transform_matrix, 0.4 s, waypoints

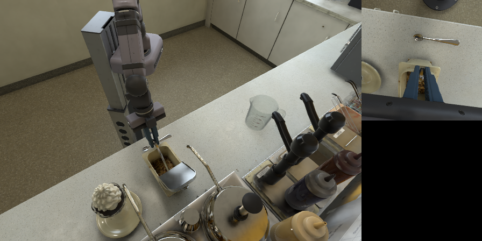R 242 -418 116, 15 -14 -98, 71 71 1, 12. Camera 402 -811 806, -9 60 -79, 98 17 3
matrix: -0.689 0.709 0.153 0.242 0.695 0.706 -0.140 -0.418 -0.207 0.010 -0.978 0.116; gripper: 0.012

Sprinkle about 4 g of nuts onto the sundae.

matrix: -0.706 0.708 0.015 0.263 0.708 0.706 -0.011 -0.441 -0.019 0.003 -1.000 0.140; gripper: 0.000
